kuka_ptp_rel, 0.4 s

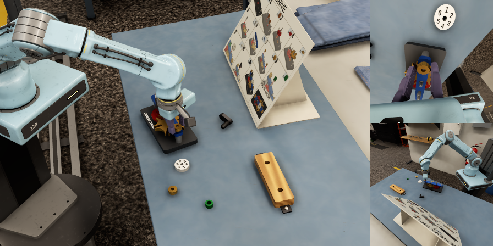R joints 20 55 48 84 -64 72 -153, 645 72 77, 0 0 -100, -16 -99 0, 32. Torso joints 538. Camera 1344 -786 1064, -46 60 -66, 83 56 -7

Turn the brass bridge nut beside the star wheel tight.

PTP_REL {A1 1.23, A2 1.46, A3 2.99, A4 -0.49, A5 -3.46, A6 2.24, A7 -4.96}
